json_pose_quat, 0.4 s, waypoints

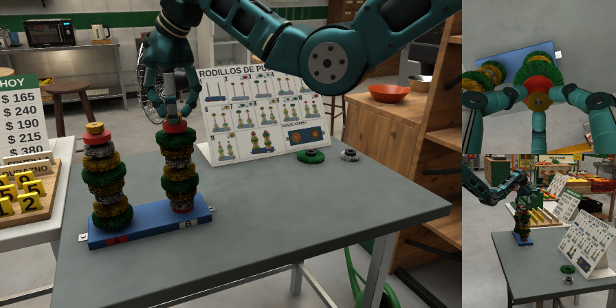R 643 61 249, 0 0 -100, -96 -28 0, 31, tips 0 -25 151, 20 11 151, -20 11 151. Base. Camera 150 472 452, 58 -69 -42, -77 -64 -2
{"arm": {"position": [0.643, 0.061, 0.249], "rotation": [0.001, -0.801, 0.599, -0.001], "gripper": 0.031, "thumb": [0.000, -0.025, 0.151], "index": [0.020, 0.011, 0.151], "middle": [-0.020, 0.011, 0.151]}, "base": [0.000, 0.000, 0.000]}

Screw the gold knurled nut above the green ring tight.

{"arm": {"position": [0.643, 0.062, 0.248], "rotation": [0.000, -0.801, 0.599, -0.002], "gripper": 0.030, "index": [0.019, 0.011, 0.151], "middle": [-0.018, 0.011, 0.151]}}
